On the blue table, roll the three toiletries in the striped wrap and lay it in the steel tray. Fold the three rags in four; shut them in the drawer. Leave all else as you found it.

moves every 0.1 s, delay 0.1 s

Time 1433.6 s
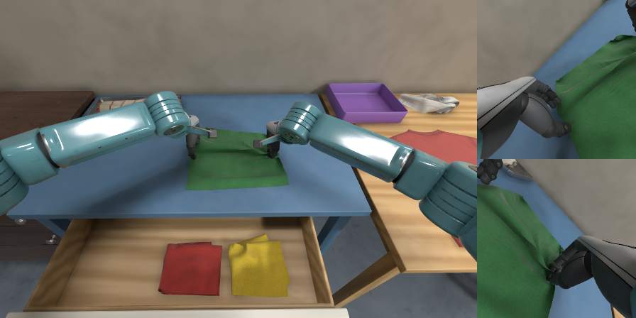C547 R526618368500600503491497600000t515534625i520549625m505549626e583568293 L469611367500600502503502400044t515483624i521424626m504424626e411559296 E500547

L501502504499501500500
L501502504500501500500
L501502503500502500500
L501502503
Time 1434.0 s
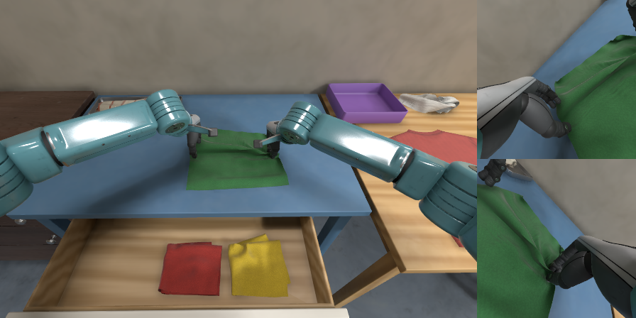C547 R526618368500600503491497600000t515534625i520549625m505549626e583568293 L469612368500600501501501400044t515483624i521424626m504424626e413559296 E500547

L501501504
L501501504500501500500
hold
L500501501
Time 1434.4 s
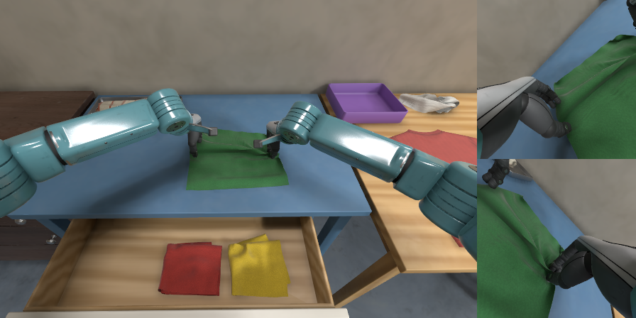C547 R526618368500600503491497600000t515534625i520549625m505549626e583568293 L470613370500600501499501400044t515483624i521424626m504424626e414559297 E500547

hold
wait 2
L501502500
L501504500
L500507500
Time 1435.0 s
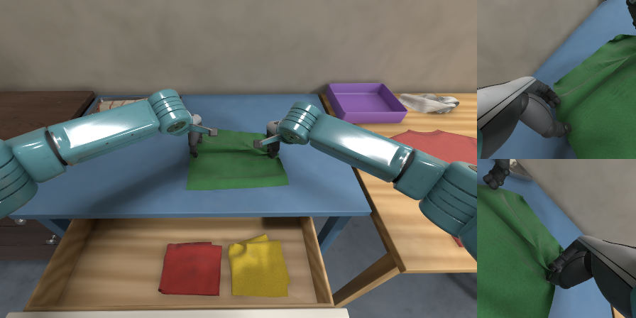C547 R526618368500600503491497600000t515534625i520549625m505549626e583568293 L470613370500600501499501400044t515483624i521424626m504424626e414559297 E500547

L500509500
L500510500499500499500
L500510501
L500508501500499500500
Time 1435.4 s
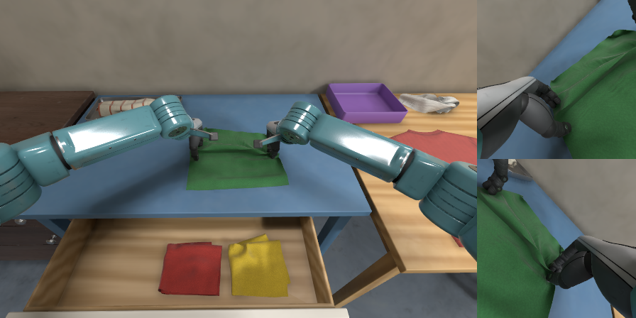C547 R526618368500600503491497600000t515534625i520549625m505549626e583568293 L470617370500600500499500400044t515483624i521424626m504424626e415561296 E500547

L501506500
L500503500
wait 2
L500503500500500500500m500499500
L500503500501500500500
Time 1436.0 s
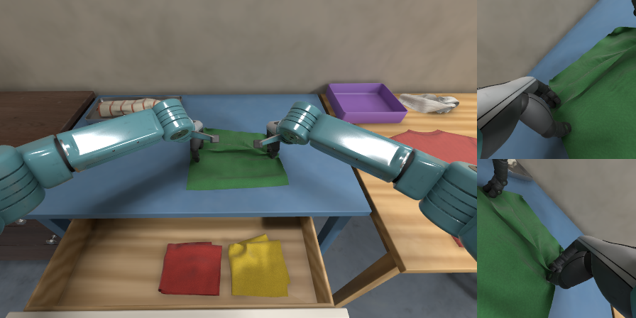C547 R526618369500600503491497600000t515534625i520549625m505549626e583568293 L470618370500600501500501400044t515483624i521424626m504424625e415562296 E500547

Lt500499500
L499503500
Lt501499500
hold
Lt501497500i500504500m500503500
Lt501495500i500506500m500505500
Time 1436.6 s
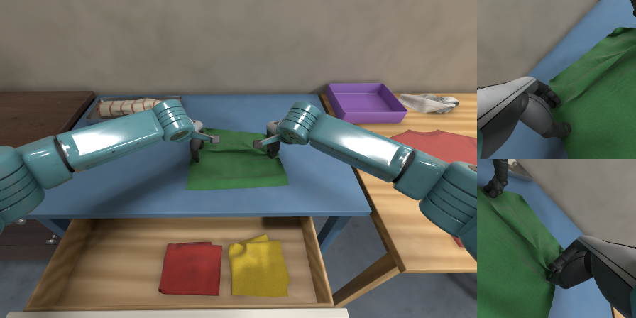C547 R526618369500600503491497600000t515534625i520549625m505549626e583568293 L470618370500600501500501400044t515483624i521424626m504424625e415562296 E500547

L499503501i500506500m500505500
Li500506500m500505500
Lt500495500i500506500m500505500
Li500506500m500505500
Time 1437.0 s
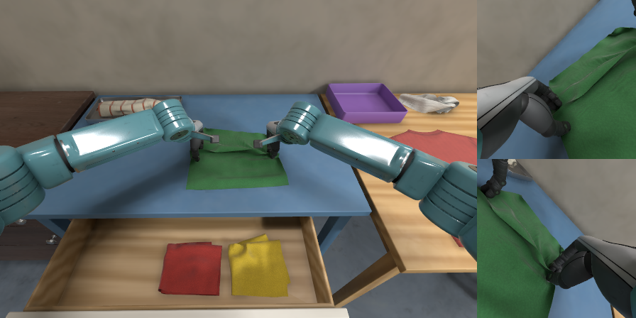C547 R526618369500600503491497600000t515534625i520549625m505549626e583568293 L470618370500600501500501400035t515481624i521432626m504430625e415562296 E500547

Lt500495500i500506500m500505500
Lt500495500i500506500m500505500
Lt500494500i500507500m500505500
Lt501494500i500507500m500505500
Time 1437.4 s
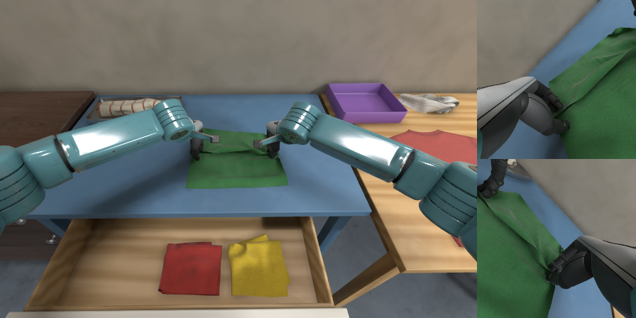C547 R526618369500600503491497600000t515534625i520549625m505549626e583568293 L470618370500600501500501400024t515477625i521439626m504436625e415562296 E500547

Lt501494500i500507499m500505500
Lt501494500i500507499m500505500
Lt500493500i500506499m500505500
Lt500493500i500505500m500505500
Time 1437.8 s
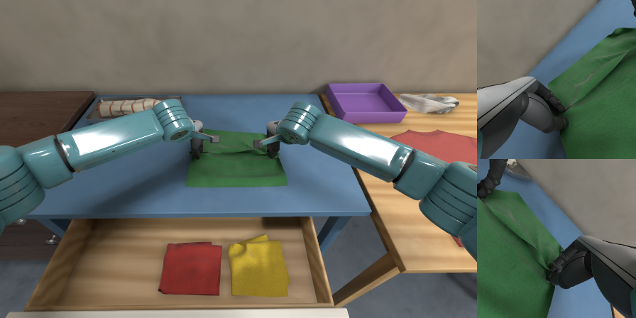C547 R526618369500600503491496600000t515534625i520549625m505549626e583568293 L470618370500600502500502400011t515472625i521448625m504442625e415562296 E500547

Lt500493500i500504500m500505500
Lt500493499i500504499m500505500
Lt500492499m500506500
L499503500t500497499m500506499
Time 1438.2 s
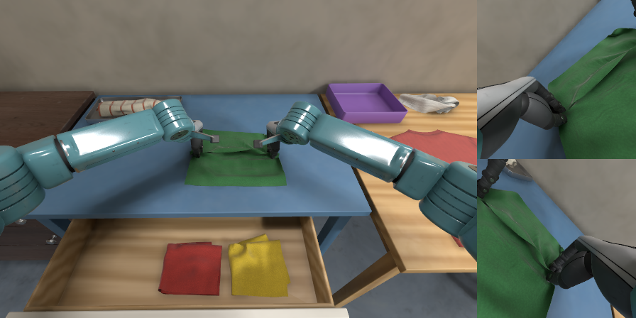C547 R526618369500600503491497600000t515534625i520549625m505549626e583568293 L470618370500600502500502400001t515466625i521452625m504448626e415562296 E500547

Lt501493498i500503499m500502499
Lt501487496i499507497m500503498
Lt502481494i499510495m500504497
Lt502481494i498511495
L499504500
